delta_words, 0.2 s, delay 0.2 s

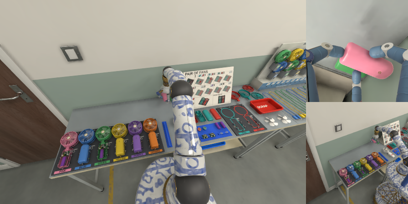R 104 670 688, 1 100 1, -21 -1 98, 49, tips 0 -32 135, 28 16 133, -28 16 133. Base. Camera 730, 0 72 70, 100 0 0

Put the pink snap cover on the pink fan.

R left 70 up 18 near 58 tipaway 0 close 16t500501500i495498498m505499498
